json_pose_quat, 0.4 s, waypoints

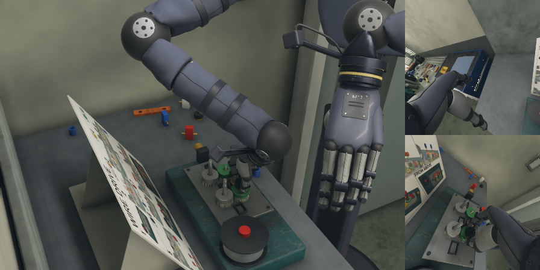R 281 -246 976, 1 0 -100, -87 -50 -1, 20, tips 15 29 124, 24 63 126, 6 64 125, -10 40 62, -21 39 55. L 503 -78 1239, 0 0 -100, -100 0 0, 96, tips 15 12 123, 21 -106 124, 4 -106 125, -13 -107 122, -28 -104 102. Camera 1074 -126 1739, -76 -20 -62, -26 97 0
{"right": {"position": [0.281, -0.246, 0.976], "rotation": [0.001, -0.866, 0.500, -0.004], "gripper": 0.020, "thumb": [0.015, 0.029, 0.124], "index": [0.024, 0.063, 0.126], "middle": [0.006, 0.064, 0.125], "ring": [-0.010, 0.040, 0.062], "little": [-0.021, 0.039, 0.055]}, "left": {"position": [0.503, -0.078, 1.239], "rotation": [0.000, 0.707, -0.707, 0.000], "gripper": 0.096, "thumb": [0.015, 0.012, 0.123], "index": [0.021, -0.106, 0.124], "middle": [0.004, -0.106, 0.125], "ring": [-0.013, -0.107, 0.122], "little": [-0.028, -0.104, 0.102]}}

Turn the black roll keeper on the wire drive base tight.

{"right": {"rotation": [0.004, -0.567, 0.823, -0.001], "gripper": 0.004, "thumb": [0.018, 0.050, 0.117], "index": [0.022, 0.051, 0.123], "middle": [0.006, 0.054, 0.121], "ring": [-0.010, 0.041, 0.058], "little": [-0.021, 0.040, 0.053]}, "left": {"rotation": [0.000, 0.710, -0.704, 0.000]}}
